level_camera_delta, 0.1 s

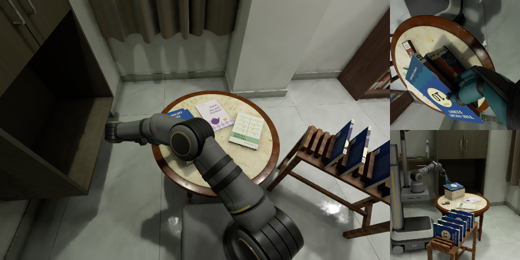R -103 616 445, 85 7 53, -4 100 -6, 6, tips 12 29 104, 20 47 105, 5 47 105. Base. Camera 1232, 0 80 60, 100 0 0

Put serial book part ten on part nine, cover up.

R499524500502500501494t501522491i498491496m499492497 B500500500
